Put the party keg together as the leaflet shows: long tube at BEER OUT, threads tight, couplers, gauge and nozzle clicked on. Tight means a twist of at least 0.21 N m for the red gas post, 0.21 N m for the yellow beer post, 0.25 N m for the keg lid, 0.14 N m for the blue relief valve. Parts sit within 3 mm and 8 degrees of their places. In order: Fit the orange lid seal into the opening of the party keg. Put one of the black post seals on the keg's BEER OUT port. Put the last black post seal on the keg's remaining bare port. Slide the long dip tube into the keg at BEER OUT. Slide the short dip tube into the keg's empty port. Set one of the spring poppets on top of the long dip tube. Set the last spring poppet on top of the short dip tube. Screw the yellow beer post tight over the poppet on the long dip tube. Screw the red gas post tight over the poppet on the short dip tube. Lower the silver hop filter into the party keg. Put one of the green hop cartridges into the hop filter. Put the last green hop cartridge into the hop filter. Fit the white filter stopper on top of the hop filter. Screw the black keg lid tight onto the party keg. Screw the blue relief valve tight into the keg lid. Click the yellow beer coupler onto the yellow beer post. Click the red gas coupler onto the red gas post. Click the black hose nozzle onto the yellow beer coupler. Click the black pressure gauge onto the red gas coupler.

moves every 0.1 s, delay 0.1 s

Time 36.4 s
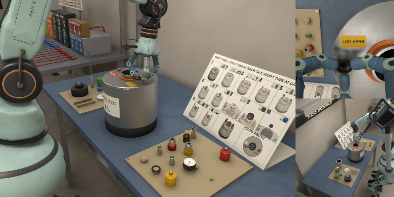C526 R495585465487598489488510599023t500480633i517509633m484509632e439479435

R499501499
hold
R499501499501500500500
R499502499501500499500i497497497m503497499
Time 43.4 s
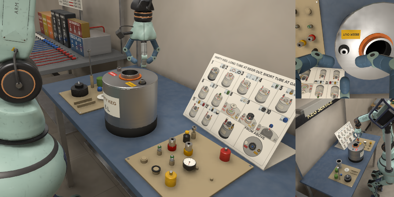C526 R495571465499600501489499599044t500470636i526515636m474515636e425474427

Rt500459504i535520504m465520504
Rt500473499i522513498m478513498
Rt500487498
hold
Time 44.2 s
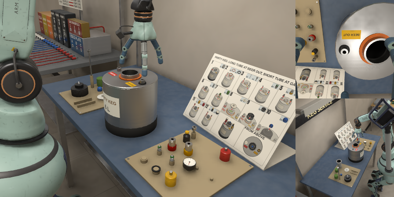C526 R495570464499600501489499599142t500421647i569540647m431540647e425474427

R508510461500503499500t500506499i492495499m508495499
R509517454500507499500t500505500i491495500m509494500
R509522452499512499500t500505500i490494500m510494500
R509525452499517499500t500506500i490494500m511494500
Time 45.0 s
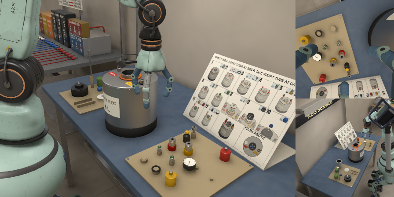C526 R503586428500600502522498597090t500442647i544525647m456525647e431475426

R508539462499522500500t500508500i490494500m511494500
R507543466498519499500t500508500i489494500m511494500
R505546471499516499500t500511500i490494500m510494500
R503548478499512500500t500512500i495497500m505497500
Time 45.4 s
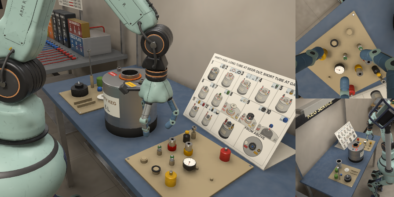C526 R507603411500600501552499586064t500452647i532518647m469518647e445479422

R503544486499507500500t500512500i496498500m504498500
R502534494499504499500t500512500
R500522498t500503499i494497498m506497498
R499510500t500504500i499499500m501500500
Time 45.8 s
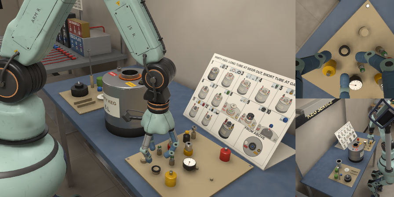C526 R508621404500600501562499578045t500467647i525515647m475514647e461487418

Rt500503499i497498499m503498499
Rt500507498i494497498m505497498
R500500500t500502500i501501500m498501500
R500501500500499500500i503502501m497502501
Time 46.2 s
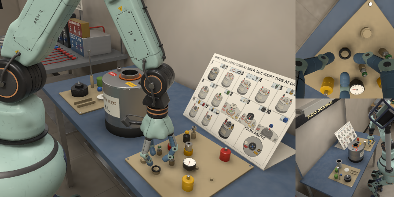C526 R508624404501600501562499578035t500472646i521512646m479512645e462488418

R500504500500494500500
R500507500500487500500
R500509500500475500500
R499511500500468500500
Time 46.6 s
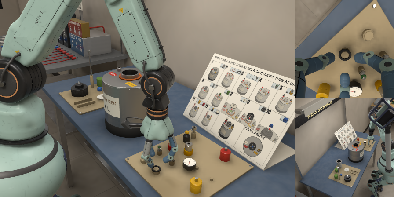C526 R508626404501600501554499584040t500472646i524514646m476514646e464489418

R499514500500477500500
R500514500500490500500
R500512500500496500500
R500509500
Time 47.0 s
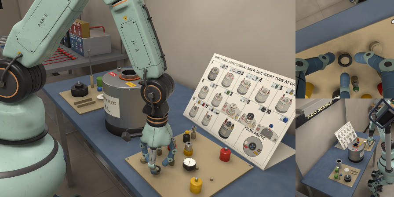C526 R508631404500600501524499597040t500472646i524514646m476514646e468492417

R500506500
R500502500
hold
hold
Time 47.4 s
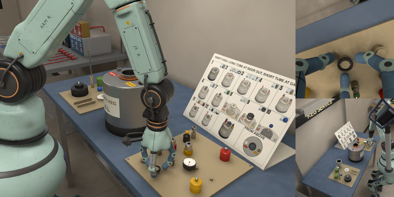C526 R508634404500600501523499597040t500472646i524514646m476514646e470494417

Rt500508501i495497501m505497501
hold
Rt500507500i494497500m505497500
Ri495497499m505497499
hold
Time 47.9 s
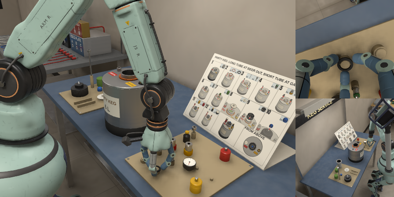C526 R508634404501600501523499597028t500480647i520512647m480512647e470494417

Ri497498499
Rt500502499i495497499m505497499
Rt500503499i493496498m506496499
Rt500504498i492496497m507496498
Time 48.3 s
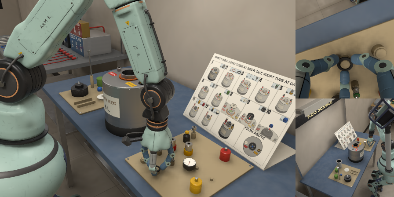C526 R508634404501600501523499597025t500480647i518510647m482510647e470494417

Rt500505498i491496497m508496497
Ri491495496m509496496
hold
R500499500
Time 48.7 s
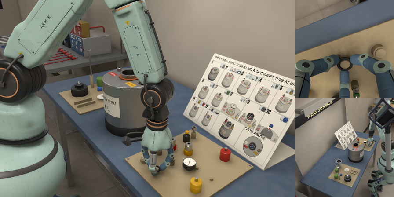C526 R508634404501600501523499597024t500480647i517510647m482510648e470494417

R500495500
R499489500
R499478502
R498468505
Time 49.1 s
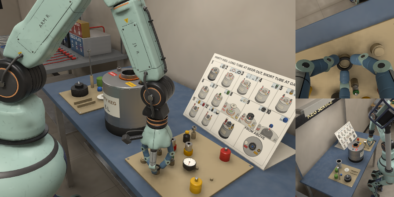C526 R507631404501600501523499597024t500480647i517509647m483510647e468492417

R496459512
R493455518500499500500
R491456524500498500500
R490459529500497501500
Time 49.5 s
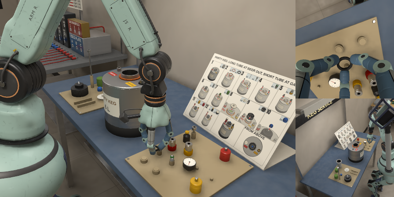C526 R506614409501600500523499597024t500480647i517509647m483510647e453483421

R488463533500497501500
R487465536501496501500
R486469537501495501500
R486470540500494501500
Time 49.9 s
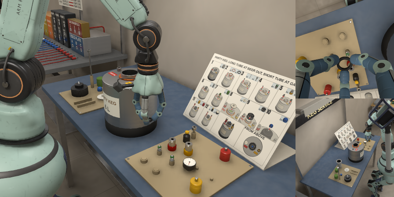C526 R500597423501600500518500598024t500480647i517509647m483510647e436476426

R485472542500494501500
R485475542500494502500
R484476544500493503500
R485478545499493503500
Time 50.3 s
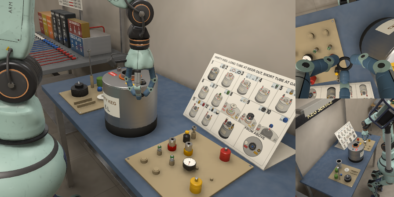C526 R493585441500600499509501600024t500480647i517509647m483510647e423473426

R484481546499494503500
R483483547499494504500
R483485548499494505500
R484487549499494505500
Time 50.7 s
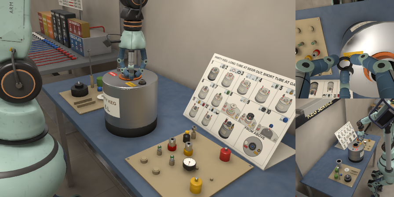C526 R486576460497600496500504600024t500480647i517509647m483510647e421473425

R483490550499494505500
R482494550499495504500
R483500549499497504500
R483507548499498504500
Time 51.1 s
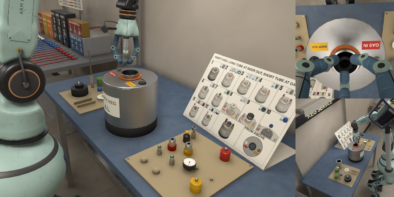C526 R478571481491599492491507599024t500480647i517509647m483510647e426474430

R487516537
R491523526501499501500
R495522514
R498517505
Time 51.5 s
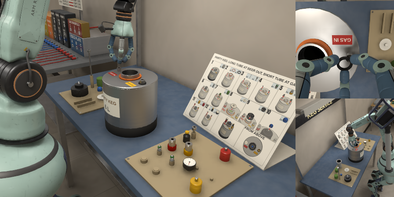C526 R472577497488599491489508599024t500480647i517509647m483510647e432478439

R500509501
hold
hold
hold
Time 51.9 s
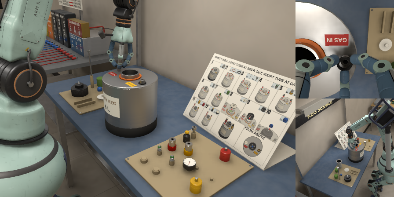C526 R471581498488599491489507599024t500480647i517509647m483510647e434479441

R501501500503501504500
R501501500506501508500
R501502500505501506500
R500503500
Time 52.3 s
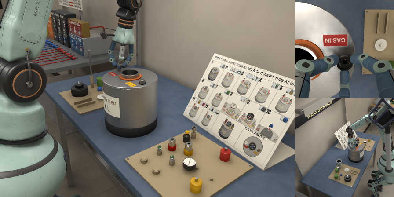C526 R471582499481598497489501599024t500480647i517509647m483510647e435479441

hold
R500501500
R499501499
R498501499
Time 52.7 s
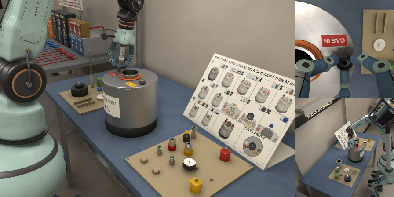C526 R471583499480598497490500599024t500480647i517509647m483510647e435479441

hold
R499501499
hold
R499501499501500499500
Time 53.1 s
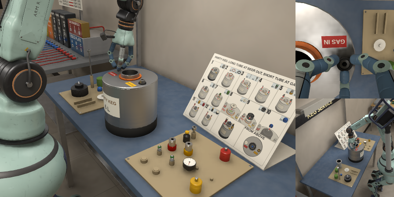C526 R471583498481598498490500599024t500480647i517509647m482510647e435479441

R499501499502500497500t500501500i499500499m502499499
R499502499503499496500m503499498
R499502500502499497500t500502500i498500498
Rt500504499m505498497
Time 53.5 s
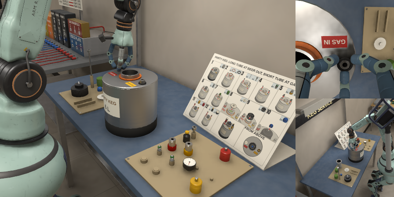C526 R471584498485599501489498599025t500480647i518510647m482510647e433478439

R500500500i496498497m507498497
Rt500505498i495497498m508497497
hold
R499501500502500497500
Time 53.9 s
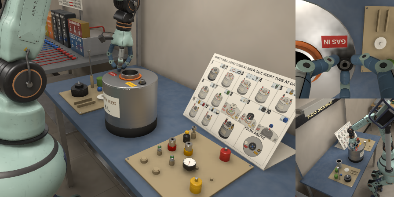C526 R471584498485599501489498599024t500481647i518510646m483511646e433478439

R499501499504500494500
R499501499504500495500
R499502500502500497500
R499502500501500498500t500500499i497499500m501498500
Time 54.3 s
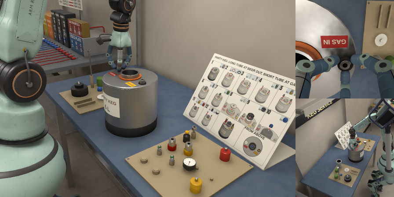C526 R470584498491599506489493599024t500481647i518510647m483511646e431477436

Ri496498500m501496500
Ri494497500m502495501
Ri493496499m504495500
Ri495497499m504497499
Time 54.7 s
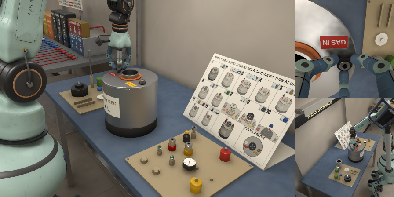C526 R470584498493600506488493599025t500479647i517510648m481509648e430476436

Rt500501500i499500499m501500499
R500500500t500499500i502501499m499502499
R500499500t500497500i504502499m497503499
Rt500495499i505503499m495503499
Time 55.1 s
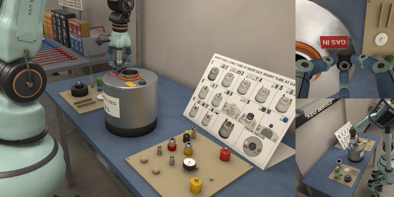C526 R470584498493600506488493599027t500478647i518510648m480510648e430476436

R500498500t500496500i506503500m496503500
R501497500i504502500m498502500
R501494500
R499490501i500500499m500500499
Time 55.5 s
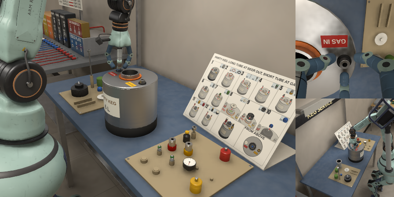C526 R470583498493600506488493599037t500474647i523513647m477513647e430476435

R495488507
R491489514499500499500
R484491526498500497500
R478492536497500497500
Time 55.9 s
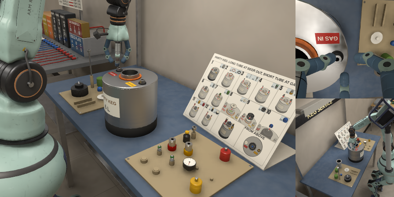C526 R468578502494600505488494599037t500474647i523513646m477513646e429476435

R474493543498500497500
R473495544498500497500
R473496544499500498500
R472497544499500499500
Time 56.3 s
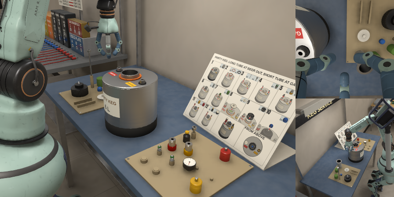C526 R456575521499600501488499599037t500474647i523513646m477513646e429478443

R472498545500500499500
R473499545
R473499544
R473499544
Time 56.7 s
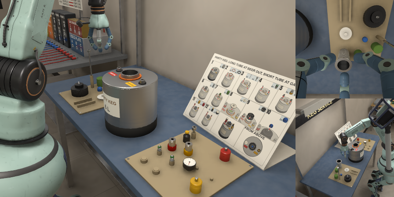C526 R444574540501600500488500599037t500474647i523513646m477513646e428483457

R472500544
R472502544
R474503543
R475505541
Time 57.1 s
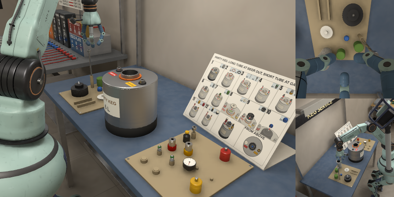C526 R431575559500600500489500599037t500474647i523513646m477513646e425492472

R480507533
R486508523
R493509512
R498510504
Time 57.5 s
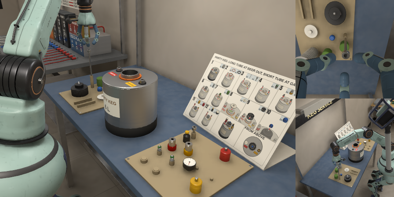C526 R423578572500600501488499599037t500474647i523513646m477513646e421503485

R500506500
hold
hold
R501504499t500503500i497498500m503499500
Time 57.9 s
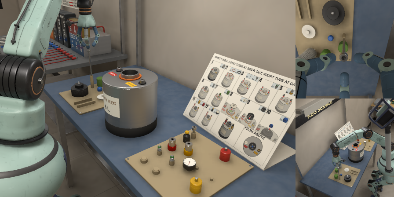C526 R423580572500600501488499599037t500474647i523513646m477513646e421504486

R501508498t500507498i492496497m508496497
R500510498t500502500i497499500m503499500
R500510499t500507497i491495496m509495496
R500510499t500499500i502501501m498501501
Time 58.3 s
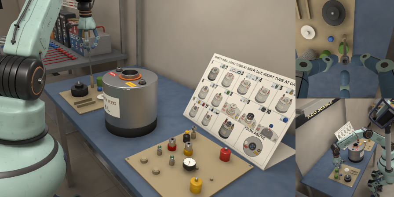C526 R423583572500600501488499599027t500478646i518511645m482511645e421504486

R500508499t500498501i503501502m498501502
R500504500
Ri502501501m498501501
hold
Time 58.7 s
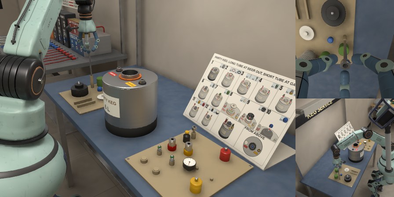C526 R423586572500600501488499599030t500477647i520511646m480511646e421504486

hold
Rt500509500i492496500m508496500
hold
Ri493496500m507496500
Rt500503500
Rt500503499i497498499m503498499
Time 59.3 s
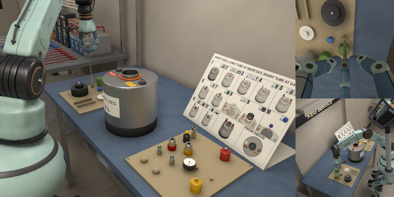C526 R423586572500600501488499599014t500485647i513508647m487508647e421504486

Rt500504499i495497498m505497498
Rt500505499i494496498m506496498
Rt500506498i493495497m507495497
Ri492494497m508494497
Rt500507497i491494496m509494496
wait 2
R500495500
R500488500
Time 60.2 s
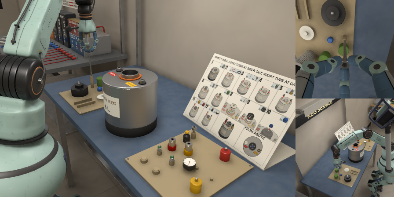C526 R423585571500600501488499599013t500486647i513507648m488507648e421504486

R500476500
R500466500
R500458500
R502454498
